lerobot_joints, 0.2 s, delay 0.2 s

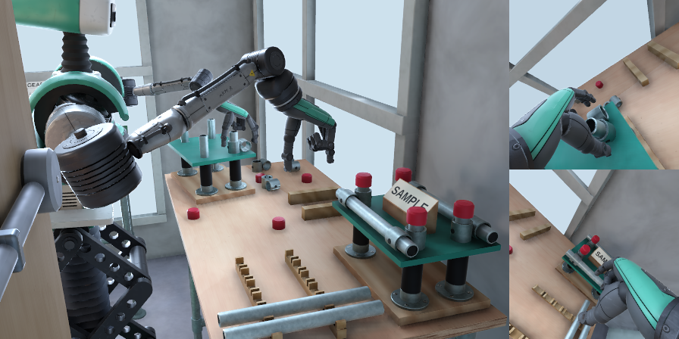R joints 65 86 -41 117 84 -74 21, 458 -347 282, 0 0 -100, 99 16 0, 55, tips 15 -1 124, 15 94 126, 6 44 75, -10 40 67, -21 39 59. L joints 53 73 -46 128 54 -77 56, 464 255 171, 1 -3 -100, -100 -9 -1, 87, tips 15 4 124, 24 -98 125, 6 -98 125, -10 -40 66, -22 -39 59. Torso joints 295. Base. Camera 115 -1186 566, 25 92 -32, 96 -27 -3
{"right_j1.pos": 65.3, "right_j2.pos": 86.3, "right_j3.pos": -40.8, "right_j4.pos": 116.6, "right_j5.pos": 84.2, "right_j6.pos": -74.1, "right_j7.pos": 21.5, "right_grip.pos": 57, "right_thumb_x.pos": 14.6, "right_thumb_y.pos": -1.0, "right_thumb_z.pos": 124.5, "right_index_x.pos": 14.6, "right_index_y.pos": 93.9, "right_index_z.pos": 125.7, "right_middle_x.pos": 6.2, "right_middle_y.pos": 43.6, "right_middle_z.pos": 74.6, "right_ring_x.pos": -9.5, "right_ring_y.pos": 39.8, "right_ring_z.pos": 66.6, "right_little_x.pos": -21.5, "right_little_y.pos": 39.4, "right_little_z.pos": 59.2, "left_j1.pos": 53.0, "left_j2.pos": 72.8, "left_j3.pos": -46.0, "left_j4.pos": 127.8, "left_j5.pos": 53.6, "left_j6.pos": -77.2, "left_j7.pos": 56.3, "left_grip.pos": 91, "left_thumb_x.pos": 14.9, "left_thumb_y.pos": 4.5, "left_thumb_z.pos": 124.3, "left_index_x.pos": 24.0, "left_index_y.pos": -98.0, "left_index_z.pos": 125.5, "left_middle_x.pos": 6.3, "left_middle_y.pos": -97.9, "left_middle_z.pos": 125.2, "left_ring_x.pos": -9.6, "left_ring_y.pos": -40.4, "left_ring_z.pos": 65.6, "left_little_x.pos": -21.6, "left_little_y.pos": -39.4, "left_little_z.pos": 59.1, "t1.pos": 294.7, "forward.pos": 0.0, "left.pos": 0.0, "turn_left.pos": 0.0}

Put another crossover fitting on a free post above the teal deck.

{"right_j1.pos": 65.4, "right_j2.pos": 86.0, "right_j3.pos": -40.7, "right_j4.pos": 116.5, "right_j5.pos": 84.1, "right_j6.pos": -74.3, "right_j7.pos": 21.5, "right_grip.pos": 57, "right_thumb_x.pos": 14.8, "right_thumb_y.pos": -0.2, "right_thumb_z.pos": 124.5, "right_index_x.pos": 14.7, "right_index_y.pos": 93.6, "right_index_z.pos": 125.7, "right_middle_x.pos": 6.2, "right_middle_y.pos": 43.6, "right_middle_z.pos": 74.7, "right_ring_x.pos": -9.6, "right_ring_y.pos": 39.8, "right_ring_z.pos": 66.6, "right_little_x.pos": -21.3, "right_little_y.pos": 39.4, "right_little_z.pos": 59.1, "left_j1.pos": 62.6, "left_j2.pos": 70.0, "left_j3.pos": -44.7, "left_j4.pos": 122.6, "left_j5.pos": 60.0, "left_j6.pos": -84.1, "left_j7.pos": 51.0, "left_grip.pos": 79, "left_thumb_x.pos": 14.9, "left_thumb_y.pos": -4.5, "left_thumb_z.pos": 124.3, "left_index_x.pos": 24.0, "left_index_y.pos": -90.0, "left_index_z.pos": 125.5, "left_middle_x.pos": 6.3, "left_middle_y.pos": -89.0, "left_middle_z.pos": 125.2, "left_ring_x.pos": -9.6, "left_ring_y.pos": -40.4, "left_ring_z.pos": 65.4, "left_little_x.pos": -20.8, "left_little_y.pos": -38.6, "left_little_z.pos": 59.9, "t1.pos": 294.3, "forward.pos": 0.1, "left.pos": 0.0, "turn_left.pos": 0.0}
